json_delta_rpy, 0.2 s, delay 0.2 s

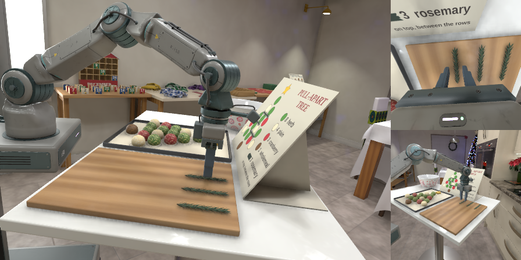R 583 -370 44, 0 0 -100, -28 -96 0, 31. Base. Camera 411 -912 303, 22 93 -28, 97 -20 10

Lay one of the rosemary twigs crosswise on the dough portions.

{"arm": {"position": {"x": -0.1, "y": 0.8, "z": -0.1}}}
